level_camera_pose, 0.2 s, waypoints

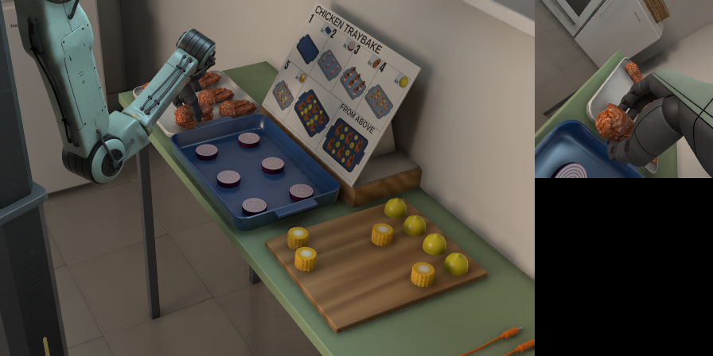R -168 961 1704, 22 96 15, -52 -1 85, 49, tips 19 22 149, 31 91 150, 8 89 150, -13 52 68. Base. Camera 1900, 1 56 83, 100 -2 0
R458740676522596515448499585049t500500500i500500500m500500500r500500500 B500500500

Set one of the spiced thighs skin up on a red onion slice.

R463741665522597513450500586034t500513498i500492499m500494499r500501499
